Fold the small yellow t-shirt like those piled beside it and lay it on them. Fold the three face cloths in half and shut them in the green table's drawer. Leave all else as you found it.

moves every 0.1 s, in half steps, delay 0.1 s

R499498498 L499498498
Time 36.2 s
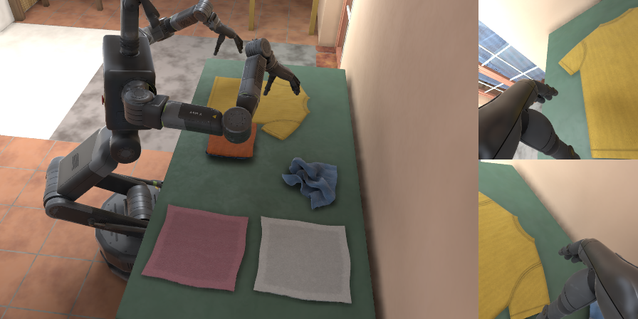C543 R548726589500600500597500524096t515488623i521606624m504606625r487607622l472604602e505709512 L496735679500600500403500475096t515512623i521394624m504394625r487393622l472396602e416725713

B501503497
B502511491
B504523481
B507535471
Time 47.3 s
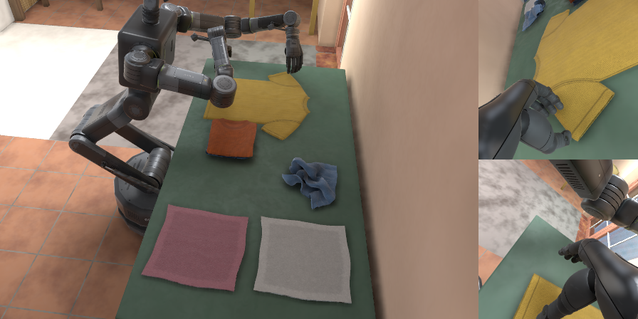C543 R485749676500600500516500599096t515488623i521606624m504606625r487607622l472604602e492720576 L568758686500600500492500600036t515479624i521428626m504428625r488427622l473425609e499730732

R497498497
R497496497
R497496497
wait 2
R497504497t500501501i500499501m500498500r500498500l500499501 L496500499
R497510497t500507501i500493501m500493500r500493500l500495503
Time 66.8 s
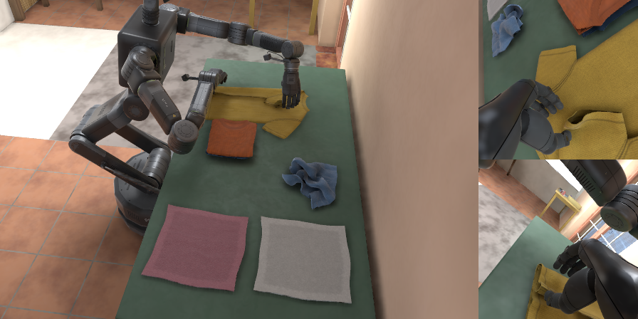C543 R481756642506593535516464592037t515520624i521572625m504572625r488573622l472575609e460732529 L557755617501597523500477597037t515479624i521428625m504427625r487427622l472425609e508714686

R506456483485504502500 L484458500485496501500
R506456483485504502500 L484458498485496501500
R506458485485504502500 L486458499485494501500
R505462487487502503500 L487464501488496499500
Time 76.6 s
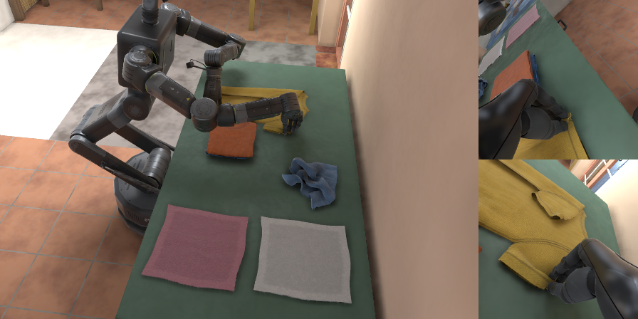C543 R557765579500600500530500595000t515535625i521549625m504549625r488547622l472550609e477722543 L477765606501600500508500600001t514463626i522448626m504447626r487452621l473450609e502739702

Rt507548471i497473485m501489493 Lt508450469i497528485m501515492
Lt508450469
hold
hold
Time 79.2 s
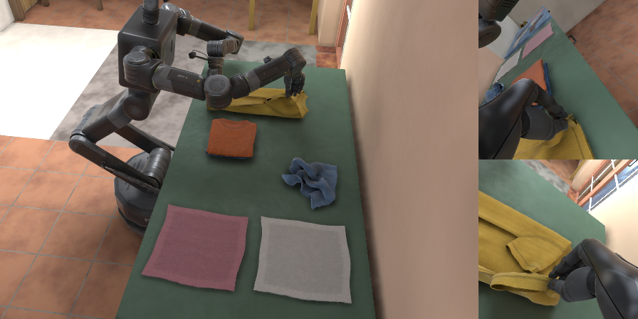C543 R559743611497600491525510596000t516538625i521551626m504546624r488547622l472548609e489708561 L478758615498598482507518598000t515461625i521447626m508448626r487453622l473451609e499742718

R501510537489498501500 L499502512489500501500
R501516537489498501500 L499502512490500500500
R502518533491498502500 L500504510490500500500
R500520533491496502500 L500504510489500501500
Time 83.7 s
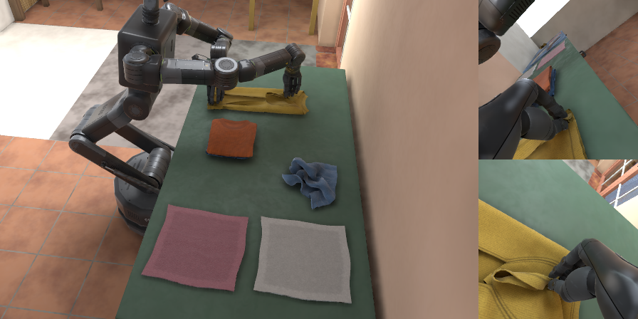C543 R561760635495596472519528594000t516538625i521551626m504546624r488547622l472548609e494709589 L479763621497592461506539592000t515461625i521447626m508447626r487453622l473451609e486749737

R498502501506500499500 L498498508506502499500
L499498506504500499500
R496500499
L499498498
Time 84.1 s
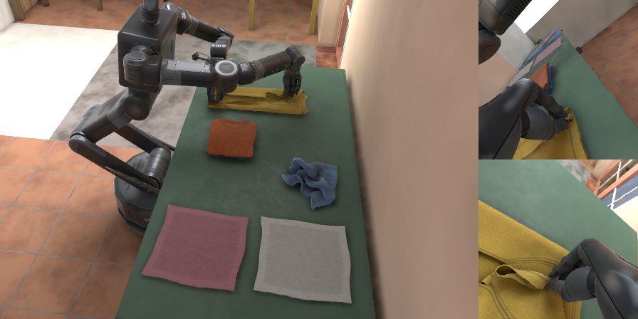C543 R561761635495597476519524595000t516538625i521551626m504546624r488547622l472548609e494710587 L479763623497594466507535594000t515461625i521447626m508447626r487453622l473451609e487747737

hold
hold
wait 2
R497498495
hold
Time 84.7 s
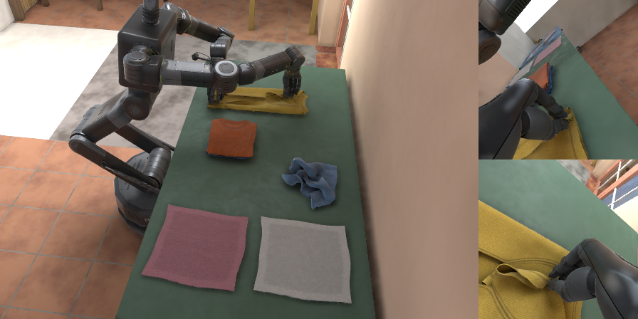C543 R561761635495597476519524595000t516538625i521551626m504546624r488547622l472548609e494710587 L479763623498594466507534594000t515461625i521447626m508447626r487453622l473451609e488747737

hold
hold
R498496501507500498500t506546472r500501500l500501500 L498498501508500500500t507452470
R497496503511500497500t504535482i498482491m501497497r499506500l499505501 L499498506515500499500t504464481i498519491m497509494r500495501l498495501
R499496504513502497500t501509495i499502498m500511500r499513500l499515501 L499498506517500498500t501491494i499500498m497497497r499486501l498489501
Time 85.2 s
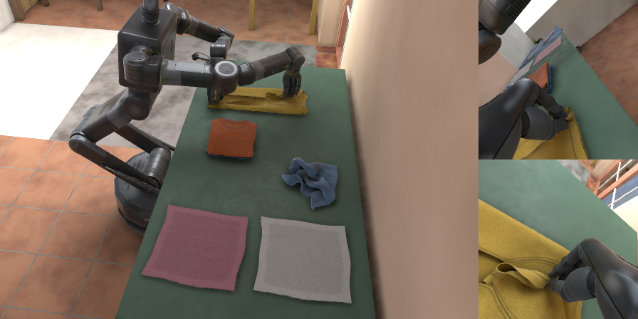C543 R561761635496598479519522596000t516538625i521551626m504546624r488547622l472549609e494711584 L479763624498595469507531595000t515461625i521447626m508447626r487453622l473451609e489746735

R499496504511502497500t500489499i500515500m500516501r499520500l500521501 L499498506517500498500t500511499i500486500m498487499r500482501l499483500
R499496506511502497500t500485500i500516499m501516501r500517500l501516499 L499496506517500498500t500515500i500485499m498485500r501488499l501483499
R497498505511502497500t500481501i500516499m501515501r501510500l501507499 L499496504516500500500t500518501i500484499m498486501r501491499l501489499
R499498504513502499500t499492501i500507500m500508501l501503499 L499498504516500500500t500508500i500494499m499494500r500494499l501494500
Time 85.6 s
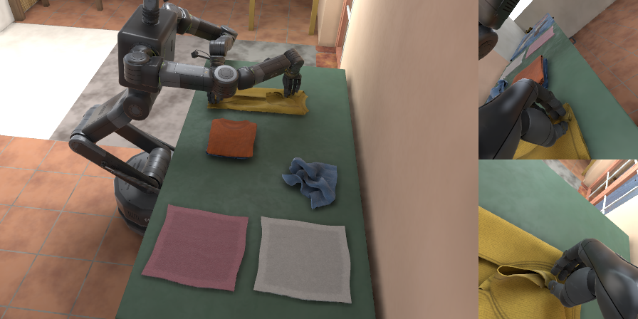C543 R561761637498599487521514597020t516529624i521565625m504563624r487567622l472569610e493713581 L479763626499598480507520598022t515471624i521434626m505434625r488436622l472433609e493743732

R499498504513502499500t500498500i500501500 L499498506517500498500t500502500i500499500m500499500r500496500
R499496504511502497500t500502501m500500501 L499498506517500498500m500502500
R496498507511502497500 L499498506517500498500t500499500
R497498512509504498500t500501500 L500498510513500499500t500499500i500501500
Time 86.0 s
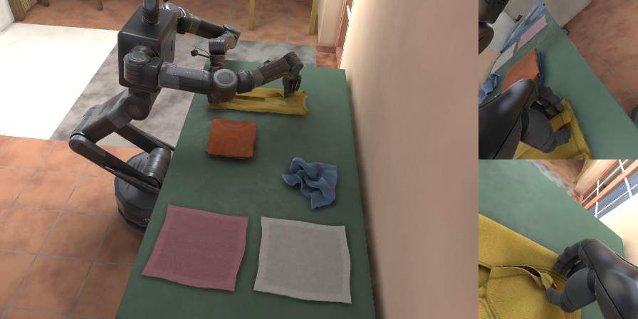C543 R562761638499600494522506597030t515524624i521569625m504569625r488568622l472571609e493715579 L479763627499600490507510599030t515476624i521431625m504431625r488431622l472429609e496740729

R500496518506504499500 L500498518508500500500
R501492523502506499500 L503496523506500499500
R499494522502506499500 L503496523
R499494520502506499500 L501496521504500499500
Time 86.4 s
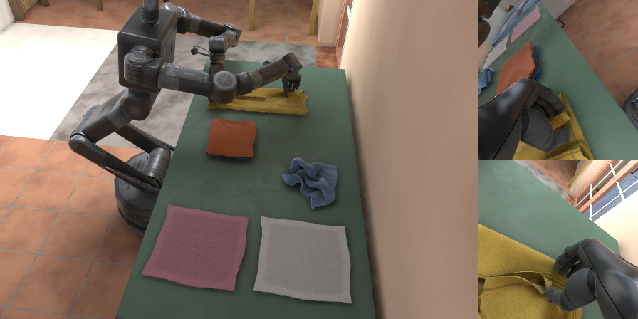C543 R562761642499600498525502597028t515525624i521569625m504568626r488568622l472571609e493716579 L480763631499600497507503600028t515475624i521432625m504432625r488431622l472429609e497738729

R500492518504508499500 L499494520506500499500
R499480514502510499500e501486496 L502482519504496501500
R497468505500512498500 L503468519502492500500
R496458501500512500500 L503460519500488500500
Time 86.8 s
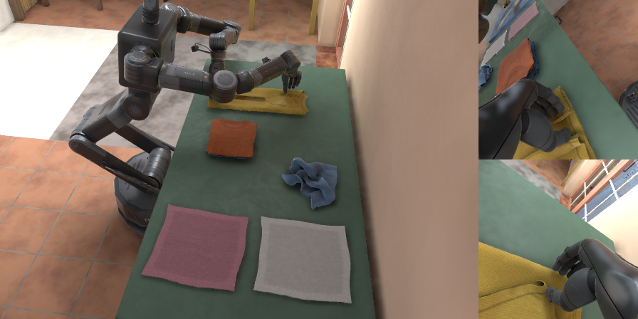C543 R562759646500600501530499595028t515525624i521569625m504568626r488569622l472571609e493716579 L480761635500600500506500600028t515475624i521432625m504432625r488431622l472429609e497735732

R495458503500512500500 L502458517500488500500
R497458503500514500500 L502458515500488500500
R498464501500512500500 L502460515500490500500
R498474500500508500500 L501474511
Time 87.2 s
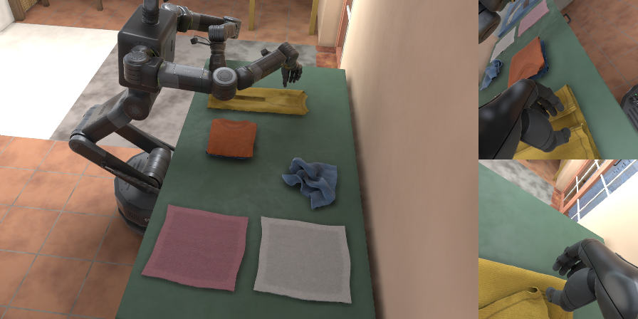C543 R562751647500600500540500592028t515525624i521569625m504568626r488569622l472571609e493710576 L481752639500600500497500600028t515475624i521432625m504432625r488431622l472429609e498729735

hold
L498498500
hold
hold
R496492499 L497494497500500498500
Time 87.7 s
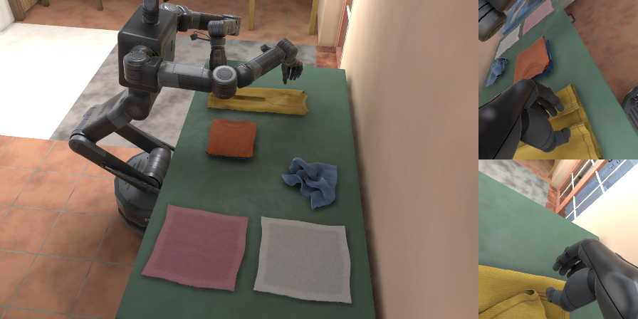C543 R562749647500600500542500591028t515525624i521569625m504568626r488569622l472571609e493710576 L482750640499600500496500600028t515475624i521432625m504432625r488431622l472429609e497729736

R496478499500500498500e495502511 L496482499e496482499
R496460499e488496522 L496466499e487468501
R496446501e484484531 L496450499e481458502
R496440501e485472535 L496442499e484454498
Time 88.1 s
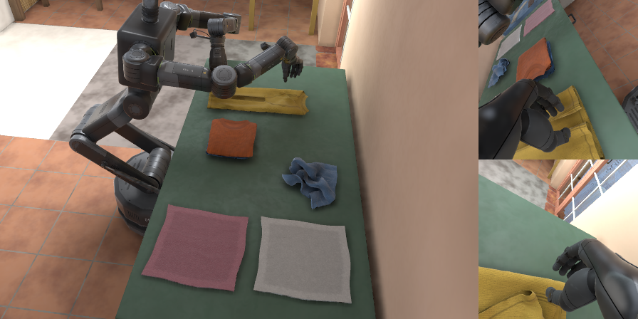C543 R562744647501600500542499591028t515525624i521569625m504568626r488569622l472571609e492709578 L482747640500600500496500600028t515475624i521432625m504432625r488431622l472429609e497725736

R498448500e486468532 L498446500e485454501
R499458498e487466526 L500456498e485458501
R499460498e488464524 L500460498e485460501
R498460500e488462524 L499460498e485462501
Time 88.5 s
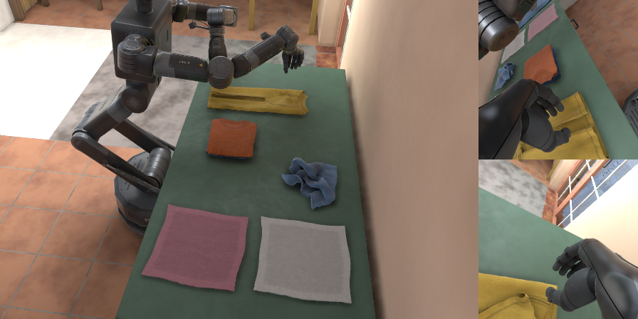C543 R561734647501600500542499591028t515525624i521569625m504568626r488569622l472571609e489703584 L481736641500600500496500600028t515475624i521432625m504432625r488431622l472429609e494716736

R498460500e488462522 L496460499e485462501
R499462498e488462522 L498460500e487462501
R499462498e488462522 L499462498e487464501
R499460498e490460524 L499460498e488464499
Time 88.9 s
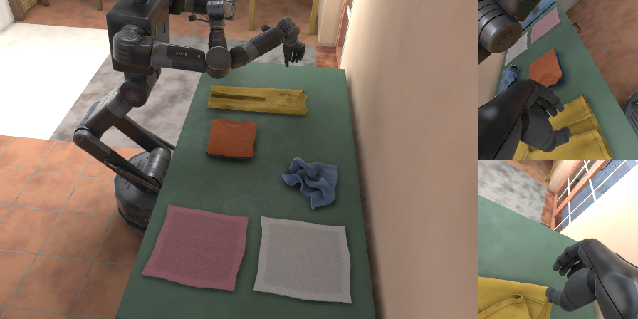C543 R562726647501600500542499591028t515525624i521569625m504568626r488569622l472571609e487695588 L481728641500600500496500600028t515475624i521432625m504432625r488431622l472429609e491708736

R498462500e490460524 L499460498e488464499
R499468498e490462524 L498466500e487468501
R496482499e490472522 L499480498e485478502
R497494497500500500500e494488515 Le491492502
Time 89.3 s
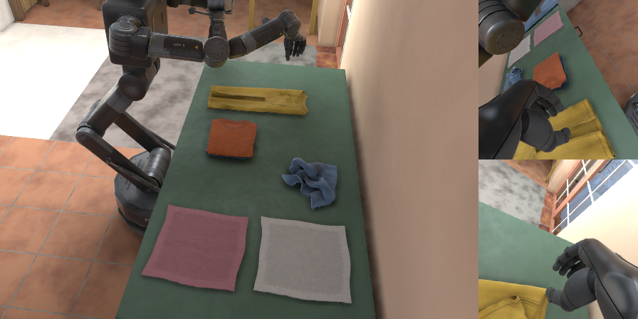C543 R562719647501600500542499591028t515525624i521569625m504568626r488569622l472571609e485687593 L482721640500600500496500600028t515475624i521432625m504432625r488431622l472429609e489701736

Re499502506
L498500500
hold
R498492500500500500500
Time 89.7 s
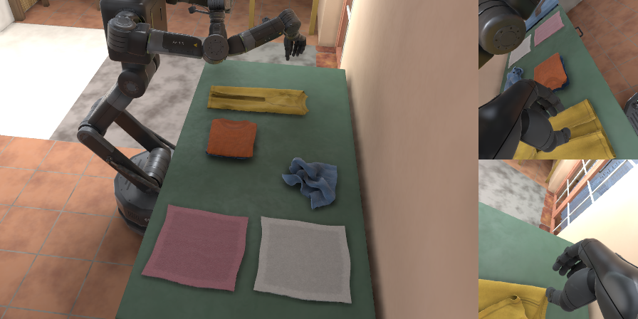C543 R562719647500600500542500591028t515525624i521569625m504568626r488569622l472571609e484687594 L482720640500600500496500600028t515475624i521432625m504432625r488431622l472429609e488700736

R497494495500502500500t500497500i500502500m500503499r500503500l500503500 L500496500500498500500t500502500i500498500m500497500r500497500l500497500
R500502475500510500500t500493500i500506500m500507499r500507500l500507500 L523500506500492500500t500507500i500493500m500493500r500493500l500493500
R503512447500518500500m500507500e496518441 L553502511500484500500
R505520429500524500500e494518424 L572504516500478500500
